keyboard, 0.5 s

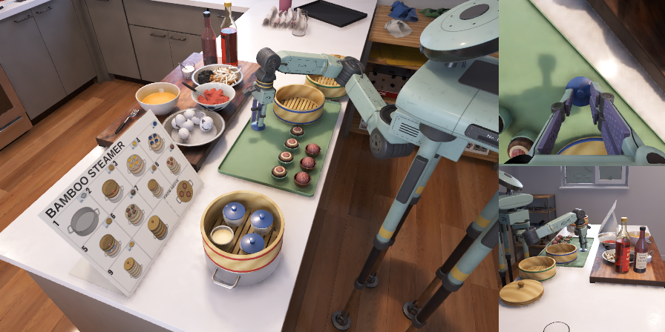R 39 767 1087, -12 99 -6, -42 0 91, 28. Base. Camera 809, 0 68 73, 100 0 0

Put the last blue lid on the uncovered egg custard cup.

> f5 x20
